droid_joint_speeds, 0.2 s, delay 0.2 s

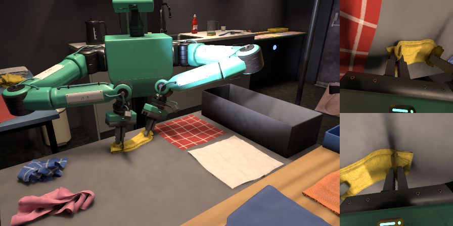R joints 78 37 -85 123 78 -102 65, 457 -141 34, 4 -16 -99, 34 -93 16, 6. L joints 97 26 -114 135 51 -54 154, 397 -19 20, 26 -43 -86, 44 -74 50, 6. Torso joints 450. Base. Camera 1364 -139 534, -90 20 -40, 23 97 -2

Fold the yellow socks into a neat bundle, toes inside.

[0.00, 0.00, 0.00, 0.00, 0.00, 0.00, 0.00, 0.95, 0.00, 0.00, 0.00, 0.00, 0.00, 0.00, 0.00, 0.94, 0.000, 0.000, 0.000, 0.00]
